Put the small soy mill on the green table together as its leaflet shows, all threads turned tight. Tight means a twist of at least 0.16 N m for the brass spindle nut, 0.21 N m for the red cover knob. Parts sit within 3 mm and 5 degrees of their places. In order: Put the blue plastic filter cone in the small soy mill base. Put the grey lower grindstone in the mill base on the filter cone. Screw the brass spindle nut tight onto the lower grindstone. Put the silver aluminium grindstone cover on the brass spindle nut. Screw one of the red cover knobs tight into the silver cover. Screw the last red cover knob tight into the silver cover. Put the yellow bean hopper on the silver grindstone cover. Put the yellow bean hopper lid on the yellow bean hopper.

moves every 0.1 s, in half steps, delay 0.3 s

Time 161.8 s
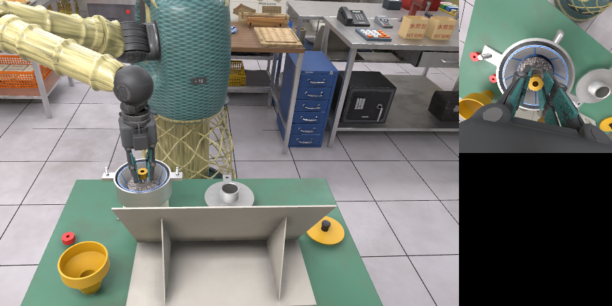C534 R451639432500600500596500526024e344559480

R503506501500606500500
R503506501500606500500e510478505
R503506501498606501500
R503506501500606500500e512478505
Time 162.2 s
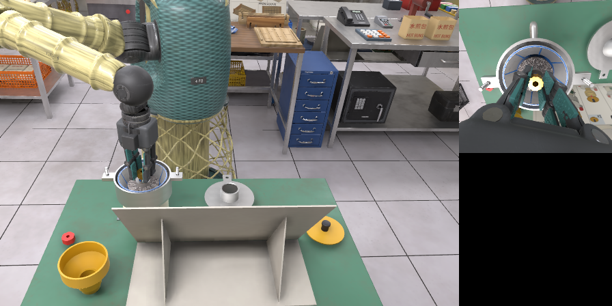C534 R451639432500600500589500455024e345555481

R502506499500606500500
R503506501500604500500e514474506
R503506501500606500500
R503506501500606500500e517472507
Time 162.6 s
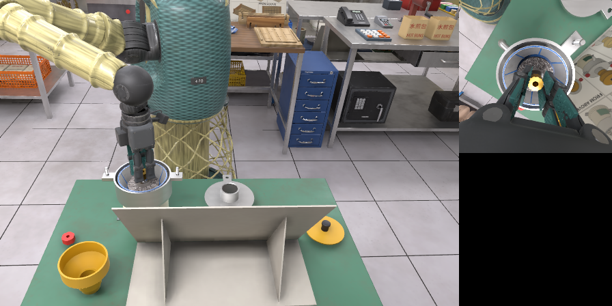C534 R451639432500600500531500405024e348549483

R503506501501606502500
R502506499501606502500e521466508
R503506501500608500500
R503506501498610501500e526462511
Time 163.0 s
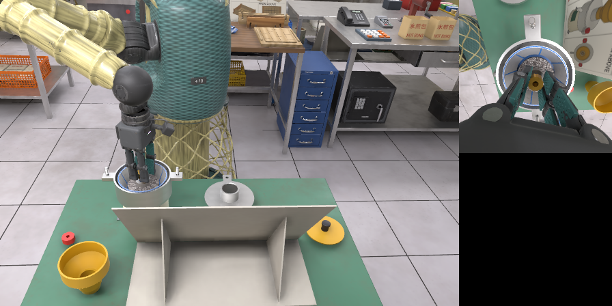C534 R451639432500600500455500411024e351542485

R503506501499612503500
R502506499500610500500e533458513
R503506501500610500500e536458514
R501506502500612500500e543454516
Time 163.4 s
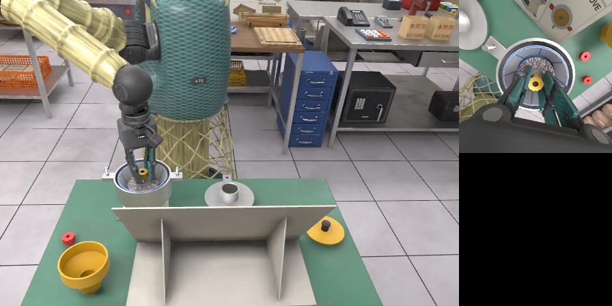C534 R451639432500600500404500471024e357534487

R503506501500614500500e550448518
R503506501499616503500e556446520
R503506501499616503500
R503506501500616500500e570444524
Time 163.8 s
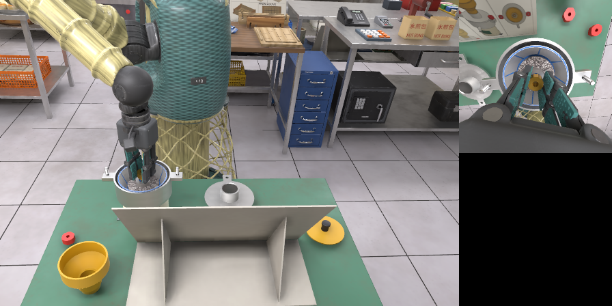C534 R451639432501600500414500551024e365524491

R503506501500616500500e574446523
R501504502501590502500
R501504502501544502500
hold
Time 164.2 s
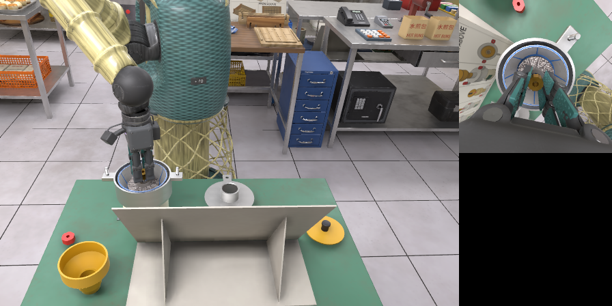C534 R451639432501600500483500598024e379512496

R501504502500502500500
hold
hold
R501502502500500500513
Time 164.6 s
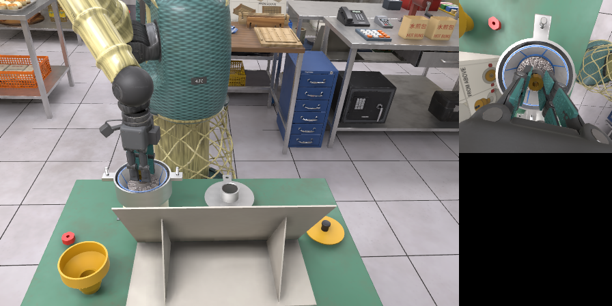C534 R451640432500600500512500599024e383509498

R501500502500492500500e491506497
R502498499500454500500e464524486
R500498500500410500500e439544477
R500500500502390499500e429556474
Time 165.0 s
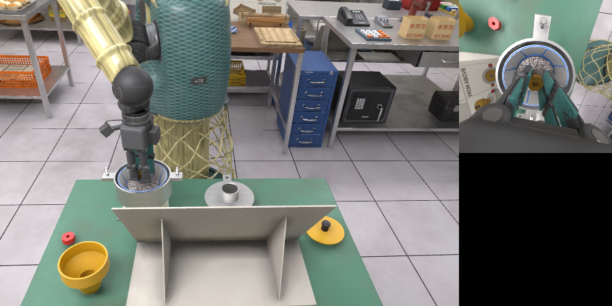C534 R451640432500600500512500599035e383509498

R500502500502386499500e433558473
R502500499500386500500e440556475
R503500501500386500500
R501500502502388499500e454554479
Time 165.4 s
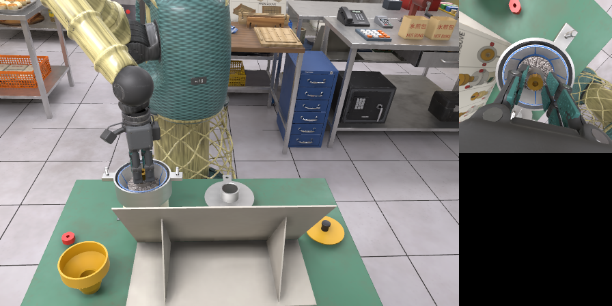C534 R451640432500600500448500586037e369520493

R500500500502390499500
R500502500500392500500e463550482
R503500501500392500500
R503500501502392499500e470544484
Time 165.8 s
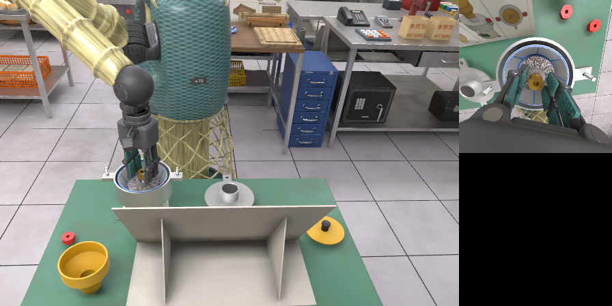C534 R451639432500600500402500518037e359531488

R502500499502392499500
R500502500500392500500e477540488
R500500500500394500500
R501500502502396499500e480536489
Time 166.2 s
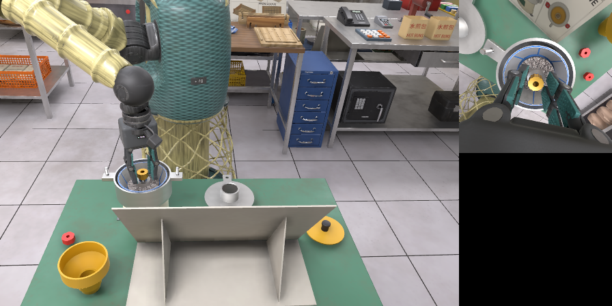C534 R451639432500600500420500440037e353540485

R502498499502396499500
R500502500500396500500e484534490
R503500501499396498500
R501500502502396499500
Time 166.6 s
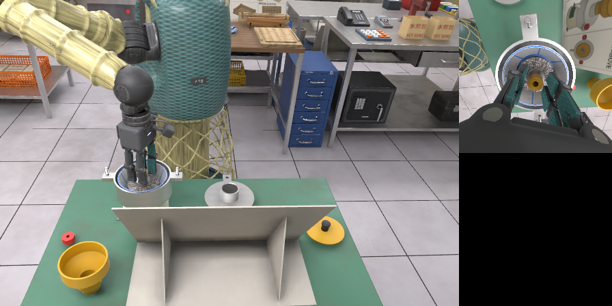C534 R451639432500600500487500401037e349548483

R501498502502396499500e491524492
R503500501500396500500
R500500500500396500500e489528493
R500500500500396500500
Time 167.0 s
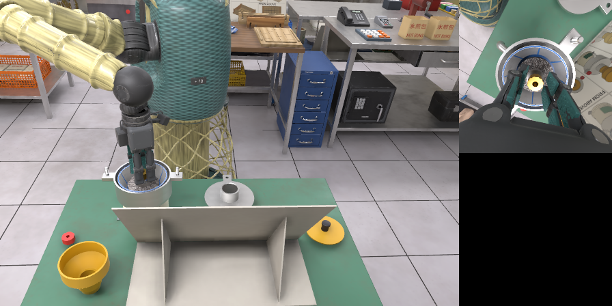C534 R451639432500600500561500421037e346554481

R502500499502396499500
R503500501502398499500e492522494
R501500502500420500500
R500500500500460500500
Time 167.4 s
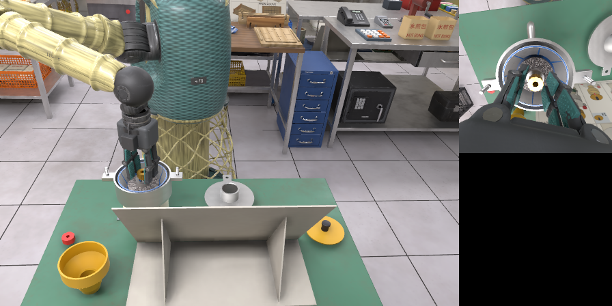C534 R451639432500600500599500487037e344558480

hold
hold
hold
hold
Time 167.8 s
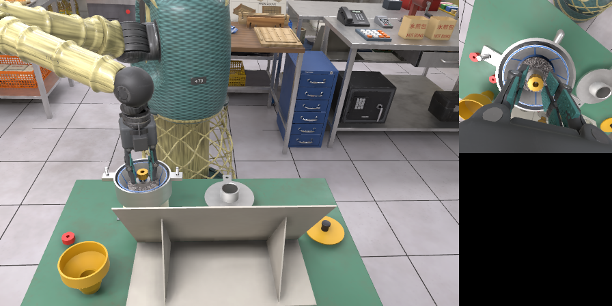C534 R451640432500600500594500533037e344561479

R500500500500500500463
hold
hold
hold
R501498502500508500500
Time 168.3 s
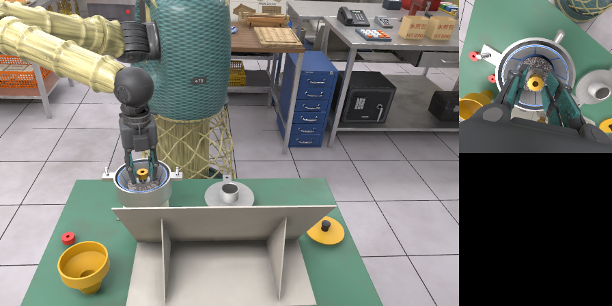C534 R451640431500600500595500533025e344561479

R501498502500544500500
R501498502498582501500e504486505
R503498501498600501500
R503498501498604501500e506480505
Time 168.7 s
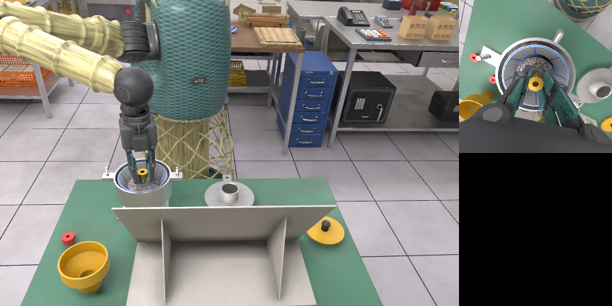C534 R451640431500600501598500519024e344560480

R503498501500606500500
R503498501500604500500e508478506
R503498501498604501500
R503498501498604501500e511474507
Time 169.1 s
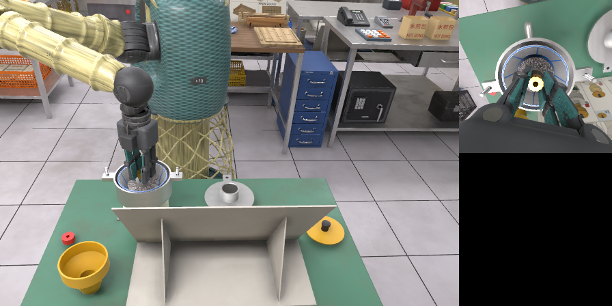C534 R451640432500600500584500445024e345556481

R503498501500604500500
R503498501500604500500e513474507
R503498501500604500500
R503498501500604500500e515470508
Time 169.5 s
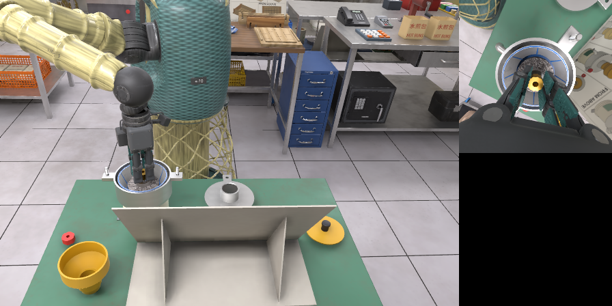C534 R451640432500600500521500402024e347550482

R503498501499606503500
R503498501498606501500e520466511
R502498499498608501500
R502498499500608500500e524462511
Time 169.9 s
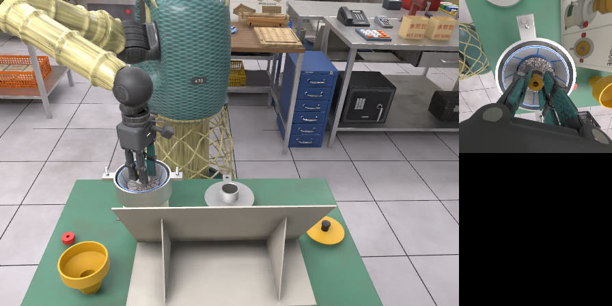C534 R451640432500600500446500416024e351543484

R502498499500608500500
R502498499499608503500e532456515
R503498501499610503500
R501498502498610501500e539452517
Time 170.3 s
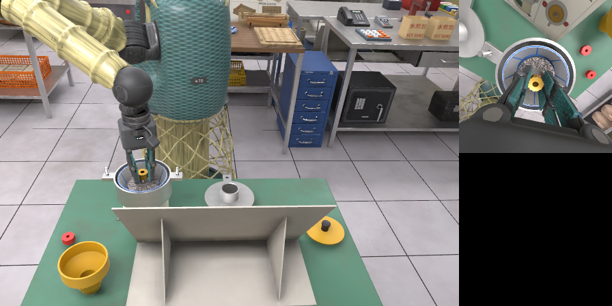C534 R451640432500600500402501481024e356535487

R501498502498612501500
R500498500500614500500e551446522
R501498502501614502500e557448522
R501498502499614503500e564446524
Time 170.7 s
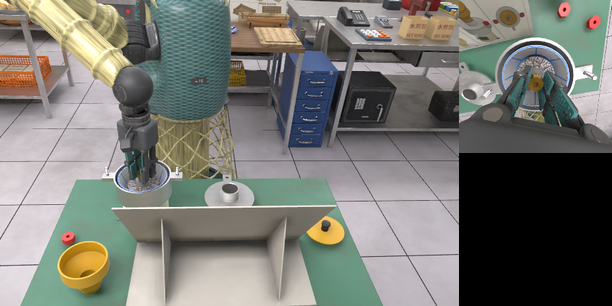C534 R451640432500600500420500560024e364524491

R501498502499614503500
R501498502501590502500e561456521
R501498502501544502500
hold
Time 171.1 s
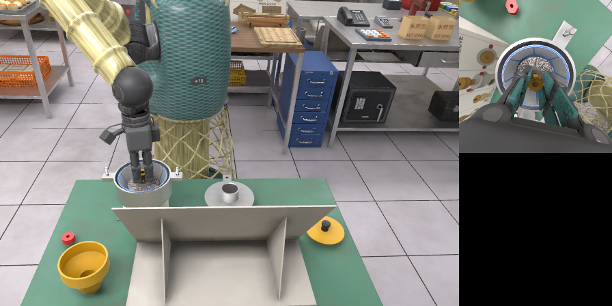C534 R451640432501600500494500600024e378513496

hold
R501498502500498500513
hold
hold
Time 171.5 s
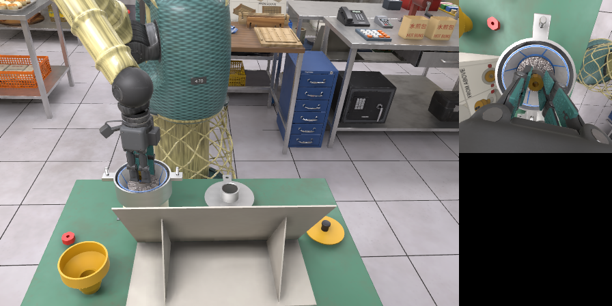C534 R451640432500600500513500599024e381510497

R500500500501500502500
R502500499501492502500
R502500499500452500500e467524489
R500500500500410500500e437546478
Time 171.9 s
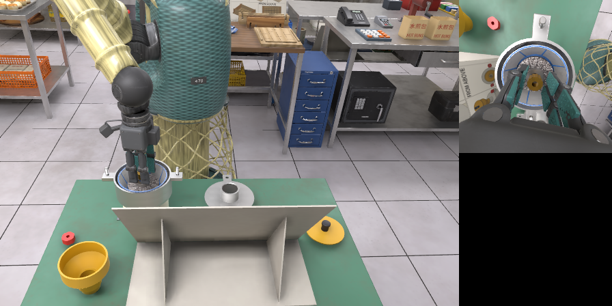C534 R451640432500600500513500599037e381510497

R496502501500390500500
R500502500502386499500e435556474
R504500501502386499500
R502500499500386500500e447556479
